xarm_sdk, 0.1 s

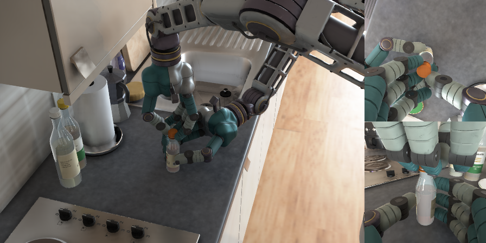R 764 -18 63, 57 81 -13, 82 -57 1, 34, tips 0 -31 230, 37 29 234, 0 31 235, -37 31 234. L 780 -29 154, -1 1 -100, 87 50 0, 4, tips 0 15 230, 37 -16 235, 0 -17 234, -37 2 228. Camera 367 1034 1028, 27 -75 -60, -95 -31 -3
right.set_servo_cartesian([763.7, -17.7, 63.3, 176.4, -82.4, 58.8])
right.set_gripper_position(143)
right.move_thumb(0.0, -31.1, 230.3)
right.move_index(36.8, 28.5, 234.1)
right.move_middle(0.0, 31.1, 234.6)
right.move_ring(-36.8, 30.6, 234.2)
left.set_servo_cartesian([779.7, -29.1, 154.4, -179.9, -1.0, 119.8])
left.set_gripper_position(17)
left.move_thumb(0.0, 15.0, 229.5)
left.move_index(36.8, -16.2, 234.5)
left.move_middle(0.0, -17.5, 233.7)
left.move_ring(-36.8, 2.2, 228.2)

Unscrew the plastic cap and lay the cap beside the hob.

right.set_servo_cartesian([764.7, -19.4, 58.8, 181.5, -82.2, 52.8])
right.set_gripper_position(81)
right.move_thumb(0.0, -5.0, 221.3)
right.move_index(36.9, 13.3, 228.8)
right.move_middle(0.0, 13.0, 228.5)
right.move_ring(-36.9, 12.6, 229.2)
left.set_servo_cartesian([783.1, -24.6, 151.1, -179.8, -0.4, 140.0])
left.set_gripper_position(0)
left.move_thumb(0.0, -7.3, 218.7)
left.move_index(36.9, 1.7, 227.6)
left.move_middle(0.0, -2.9, 228.2)
left.move_ring(-36.9, 1.9, 228.0)
